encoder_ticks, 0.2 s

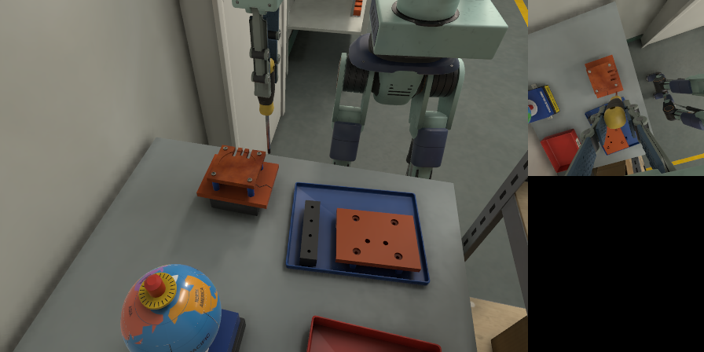R joints 25 24 -18 94 8 62 53, 421 -317 278, 1 0 -100, -99 15 -1, 31. Torso joints 396. Base. Camera 902 -241 589, -65 -12 -75, -15 99 -3
2337,2323,1843,3118,2144,2758,2650,31,396,0,0,2048

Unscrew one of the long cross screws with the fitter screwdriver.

2348,2333,1834,3096,2144,2771,2653,22,396,0,0,2048
